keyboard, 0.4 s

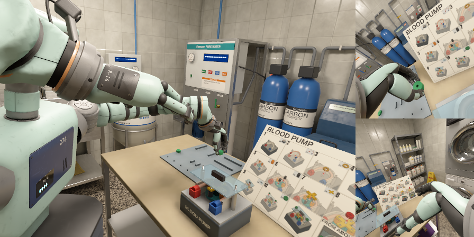R -28 79 319, 22 56 80, 96 4 -29, 81, tips 13 -10 103, 18 89 104, 3 90 105. L 173 329 721, 12 99 -10, -70 1 -72, 18, tips 13 -25 104, 20 -55 105, 5 -55 105. Base. Camera 516, 1 28 96, 100 -5 0

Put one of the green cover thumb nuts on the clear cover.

L> d10 r1 s96 e6 x15
